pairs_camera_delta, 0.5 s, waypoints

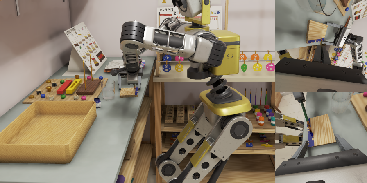R -40 -22 1938, 0 87 -50, -100 2 4, 89. L -17 -55 1804, 4 37 93, -1 -93 37, 5. Base. Camera 591, -4 -95 -31

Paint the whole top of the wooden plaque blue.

R: position x=+0 y=+0 z=+0 rotation rx=+0.1 ry=+0.0 rz=+0.0 grip=-10 | L: position x=-1 y=+9 z=-23 rotation rx=-0.3 ry=+0.0 rz=+0.0 grip=-5 | base forward=+0 left=+0 turn_left=+0.0
